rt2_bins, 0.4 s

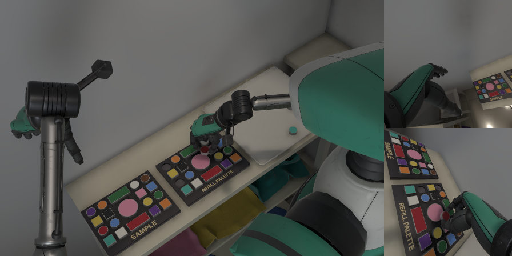R 495 -122 56, 1 0 -100, 88 47 1, 12, tips 15 28 125, 15 65 126, 7 45 63, -10 43 56, -22 42 51. L 499 261 470, 0 0 -100, -100 0 0, 96, tips 15 12 123, 21 -106 124, 4 -106 125, -13 -107 122, -28 -104 102. Base. Camera -58 442 1096, 47 -44 -77, -74 -67 -7

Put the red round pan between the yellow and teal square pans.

0 128 194 127 128 127 155 255 128 128 128 128 128 128 128 128 128 128 128 128 128 128 128 128 128 128 128 128 128 0 128 128 128 128 128 128 128 128 128 128 128 128 128 128 128 128 128 128
